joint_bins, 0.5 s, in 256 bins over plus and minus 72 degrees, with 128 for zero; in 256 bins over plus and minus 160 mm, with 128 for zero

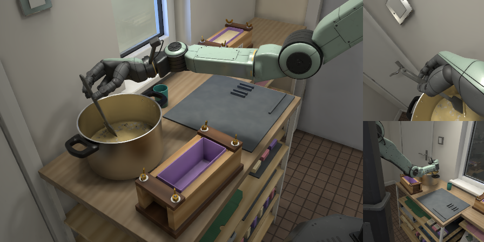R joints 37 38 49 76 -39 -5, 830 -316 232, 73 61 -30, 65 -75 7, 13, tips 19 38 149, 30 69 150, 8 70 149, -13 51 67. Torso joints 682. Base. Camera 757 498 703, -17 -78 -60, -97 24 -4

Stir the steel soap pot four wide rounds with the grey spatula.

117 119 141 126 137 147 0 128 128 128 128 128 128 128 128 128 128 128 128 128 128 128 128
